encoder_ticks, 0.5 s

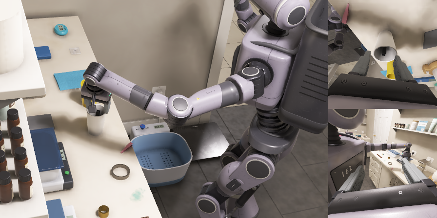R joints 50 33 -6 122 -53 76 -38, 303 -112 391, -19 98 -7, 92 20 33, 94. L joints 77 60 -57 56 -87 99 99, 511 486 137, 11 -34 -93, 97 23 3, 58. Torso joints 375. Camera -231 1797 1374, 27 -73 -63, -89 -44 12
2613,2427,1978,3435,1441,2908,1611,94,2921,2728,1400,2687,1058,3178,3178,58,375

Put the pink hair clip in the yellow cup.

2613,2427,1978,3435,1441,2908,1611,94,2911,2822,1349,3014,922,3197,3310,58,375
